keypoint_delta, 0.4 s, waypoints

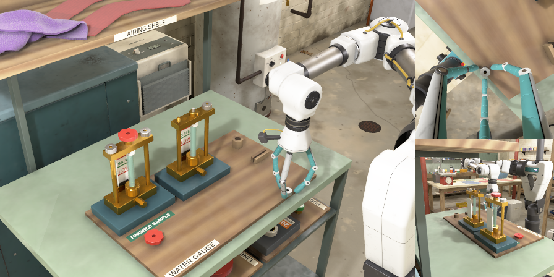R 231 862 1037, 0 100 0, 43 0 90, 36, tips 0 -25 199, 21 12 199, -21 12 199. Base. Camera 889, 1 56 83, 100 -2 0

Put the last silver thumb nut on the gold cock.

R500503500502499504499499496t500501500i498499500m502499500 B500500500
